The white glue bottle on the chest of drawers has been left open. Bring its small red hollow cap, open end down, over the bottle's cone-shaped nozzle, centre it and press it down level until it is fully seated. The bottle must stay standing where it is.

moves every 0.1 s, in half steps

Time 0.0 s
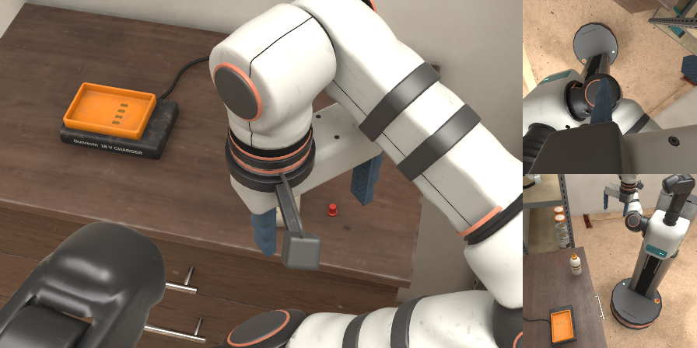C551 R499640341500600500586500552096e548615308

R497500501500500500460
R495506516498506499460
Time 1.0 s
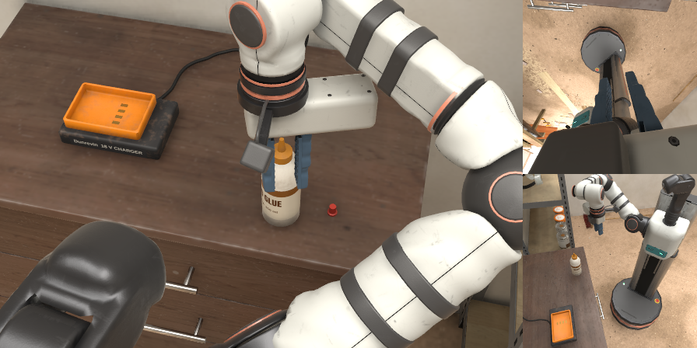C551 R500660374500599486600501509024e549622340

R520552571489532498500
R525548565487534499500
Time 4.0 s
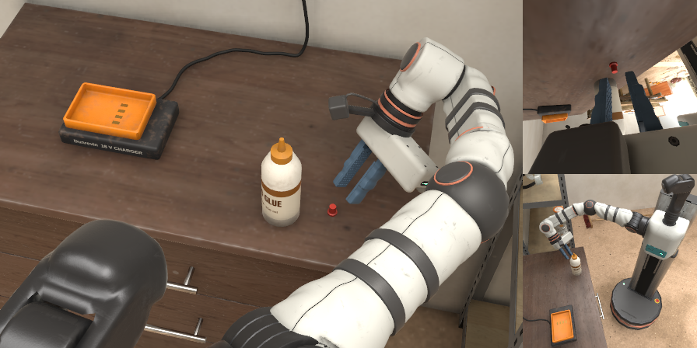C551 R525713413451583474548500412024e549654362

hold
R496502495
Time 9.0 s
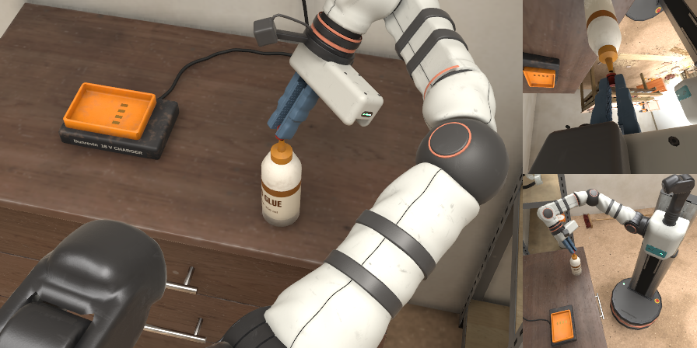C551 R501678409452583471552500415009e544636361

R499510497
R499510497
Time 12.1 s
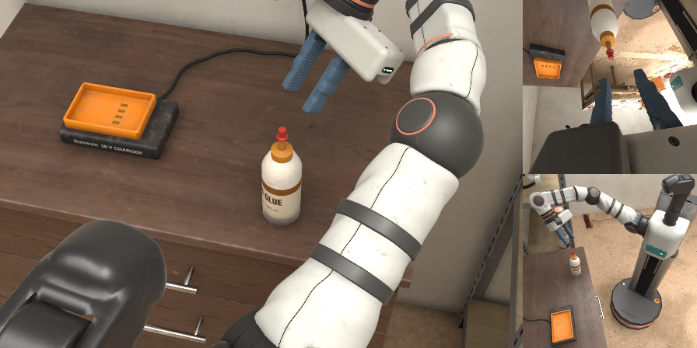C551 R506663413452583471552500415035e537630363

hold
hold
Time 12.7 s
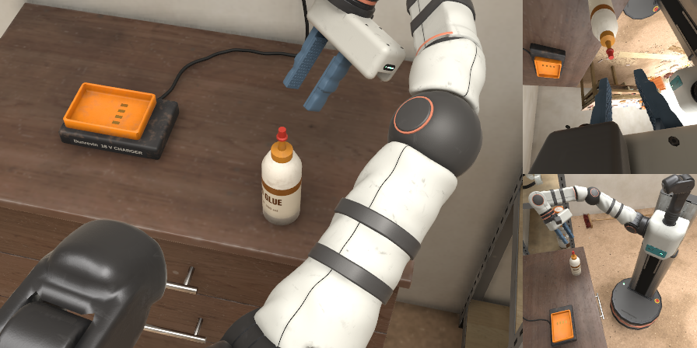C551 R506663413452583471552500415035e537630364

hold
hold
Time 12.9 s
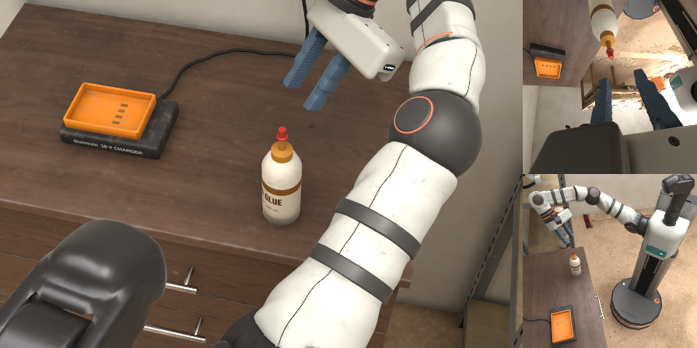C551 R506663413452583471552500415035e537630364

done
